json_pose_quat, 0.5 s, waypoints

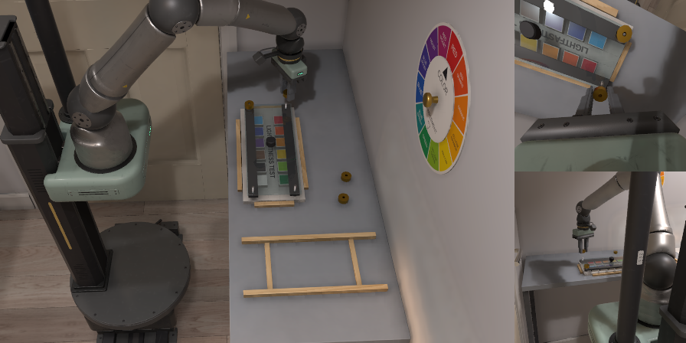R 535 142 89, 0 0 -100, -44 90 0, 26. Base. Camera 406 -1027 1103, 3 66 -75, 100 -4 0
{"arm": {"position": [0.535, 0.142, 0.089], "rotation": [0.000, -0.225, 0.974, 0.000], "gripper": 0.026}, "base": [0.000, 0.000, 0.000]}

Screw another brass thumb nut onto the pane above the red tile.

{"arm": {"position": [0.533, 0.145, 0.071], "rotation": [0.000, -0.254, 0.967, 0.000], "gripper": 0.015}}
